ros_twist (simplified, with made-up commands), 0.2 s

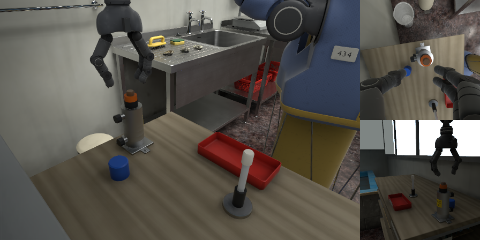R 528 -610 247, 2 1 -100, -85 53 -1, 65, tips 0 -45 177, 15 43 178, -15 43 178. Base. Camera 1025 -231 474, -79 -34 -51, -41 91 2

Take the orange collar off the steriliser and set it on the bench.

twist: {linear: {x: -0.087, y: -0.024, z: -0.141}, angular: {x: 0.01, y: 0.02, z: -0.71}}
gripper: {position: 0.066}
thumb: {thumb_x: 0.000, thumb_y: 0.000, thumb_z: 0.000}
index: {index_x: 0.000, index_y: 0.000, index_z: 0.000}
middle: {middle_x: 0.000, middle_y: 0.000, middle_z: 0.000}
cmd_vel: {linear: {x: 0.000, y: 0.000}, angular: {z: 0.00}}
